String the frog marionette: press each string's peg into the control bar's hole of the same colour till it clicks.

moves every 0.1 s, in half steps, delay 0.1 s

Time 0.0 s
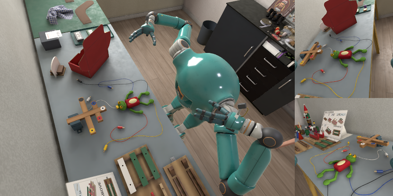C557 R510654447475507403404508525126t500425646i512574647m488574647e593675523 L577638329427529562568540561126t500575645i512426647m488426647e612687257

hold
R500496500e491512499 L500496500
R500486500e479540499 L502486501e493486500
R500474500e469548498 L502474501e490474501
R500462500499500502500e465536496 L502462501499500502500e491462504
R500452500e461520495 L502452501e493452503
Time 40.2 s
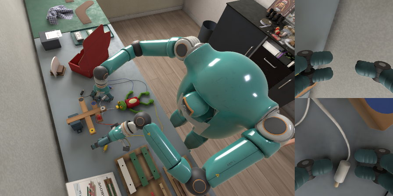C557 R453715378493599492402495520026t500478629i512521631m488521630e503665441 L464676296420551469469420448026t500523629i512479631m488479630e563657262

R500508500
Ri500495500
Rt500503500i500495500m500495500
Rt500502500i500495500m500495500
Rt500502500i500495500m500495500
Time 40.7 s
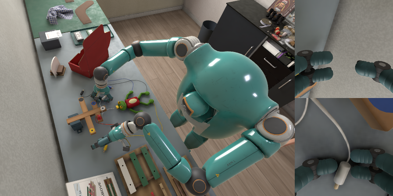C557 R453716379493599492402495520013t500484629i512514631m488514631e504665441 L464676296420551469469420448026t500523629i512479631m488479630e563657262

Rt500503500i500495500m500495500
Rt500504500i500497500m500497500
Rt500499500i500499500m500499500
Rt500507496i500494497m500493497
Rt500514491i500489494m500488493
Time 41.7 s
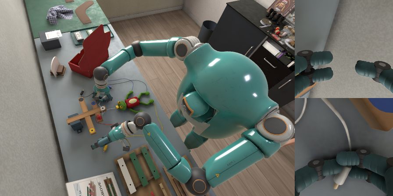C557 R453716379493599492402495520000t500490628i512500626m488512631e504665441 L464676296420551469469420448026t500523629i512479631m488479630e563657262

Rt500503498i500504502m500493497
Rt500501499i500505503m500494498
R500500500t500500499i500505502m500495498 L500502500502498501500
R504488500499500502500t500501500i500504502 L500506500505494496500
R507472500495498504500i500502501m500495498 L502512501508488491500
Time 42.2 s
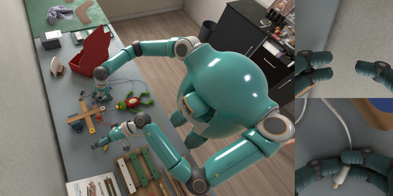C557 R454715378492599492402494520004t500488629i512506629m488511631e504665441 L464677296421553468469422446026t500523629i512479631m488479630e563657263

R513464498485498510500i500500501m500494498 L502518504512482488500
R517466494477498514500t500504499i500499500 L502524504516478484500
R523468493474498517500e542510544 L504526505517476482500
R524468491470498519500t500503499e552516545 L506528506517472482500
R525474489469496521500t500502499m500495498 L506530506519470484500
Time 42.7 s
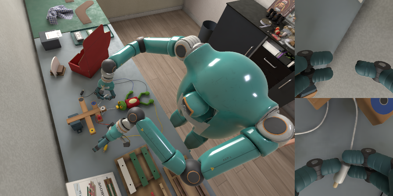C557 R459706376479594472403484520004t500488630i512506630m488511632e513665452 L466684297438568462472435429026t500523629i512479631m488479630e558658272

R523474488469496521500t500501499i500501500 L504526505518472485500
R525474485469498521500m500496498 L504528505518472485500
R527474481469498521500 L503526507519470488500
R528474480469496521500e569534518 L505526508519468488500
R528474480469496521500e570536512 L503526507519470488500
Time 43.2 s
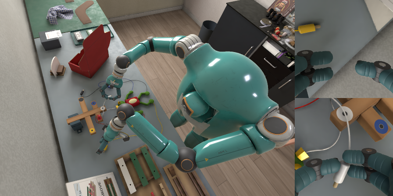C557 R465698371463576446407471523005t500487630i512507630m488511632e530672461 L468691298459582461488452413026t500523629i512479631m488479630e554656283

R526474476469498521500e567536505 L503526507520470491500
R524474472469498521500e564536499 L503526507519468492500
R522472471469498521500e561534492 L503522507517468494500
R518474469468498518500e554534488 L503520507517468494500
R512478465468496518500e544532482 L503522507519468495500
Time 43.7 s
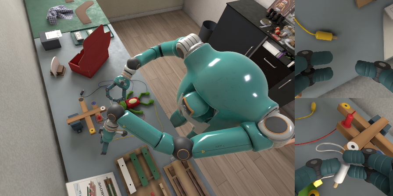C557 R471691363452548427413461532005t500487630i512507630m488511632e547681460 L469698300477591467513469406026t500523629i512479631m488479630e551653292

R505478461467496520500e534528478 L501522505521468496500
R489478461467498520500e513522478 L499516506519470500500
R473484463469500516500 L500520507517468499500
R456492472473500514500 L502520508519468500500
R445498483479500511500 L499514506520468502500
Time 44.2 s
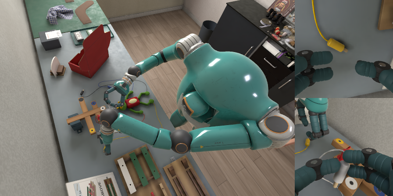C557 R466685353447516417420457542005t500487630i512507630m488511632e548686454 L470704303487597479541486410026t500523629i512479631m488479630e550650297

R450506498487502506500 L500516504520468502500
R466506506 L500514507517468503500
R483504506497500501500 L500514507516466505500
L499512506516468508500
L498508503516472508500
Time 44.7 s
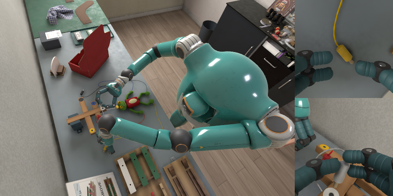C557 R458686353446509416422458546005t500487630i512507630m488511632e537679458 L470708305487599492567502426026t500523629i512479631m488479630e550652296

L501508503513476505500
L500504504509482505500
L498504503505488503500
hold
L500500500
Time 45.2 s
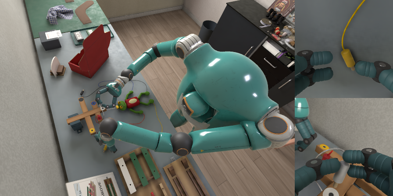C557 R458686353446509416422458546005t500487630i512507630m488511632e538679458 L469709306485599497577510437026t500523629i512479631m488479630e552655295

hold
hold
R501512498 L503510502
R501522498 L507520504500498500500
R502522501 L506524506
R501518503 L502522504
